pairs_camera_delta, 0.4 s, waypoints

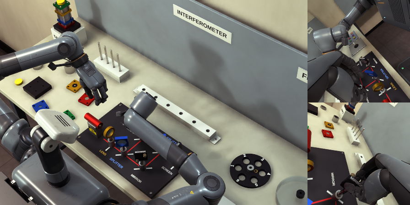R -44 55 1906, 7 65 75, -8 -75 66, 7, tips 17 35 123, 25 59 124, 6 58 124, -13 42 57. L -211 -16 1833, 9 67 73, -73 -46 51, 25, tips 17 -26 123, 25 -67 125, 6 -67 125, -13 -40 67. Base. Camera 2424, -8 -68 -73

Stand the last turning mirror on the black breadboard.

R: position x=+0 y=+7 z=+7 rotation rx=-0.1 ry=-0.3 rz=-0.4 grip=-7 thumb thumb_x=+4 thumb_y=+33 thumb_z=-16 index index_x=-1 index_y=-16 index_z=-7 middle middle_x=+0 middle_y=-17 middle_z=-9 ring ring_x=+0 ring_y=-1 ring_z=+0 | L: position x=+0 y=+0 z=+0 grip=+1 thumb thumb_x=+0 thumb_y=+0 thumb_z=+0 index index_x=+0 index_y=+0 index_z=+0 middle middle_x=+0 middle_y=+0 middle_z=-1 ring ring_x=+0 ring_y=+0 ring_z=+0 | base forward=+0 left=+0 turn_left=+0.0
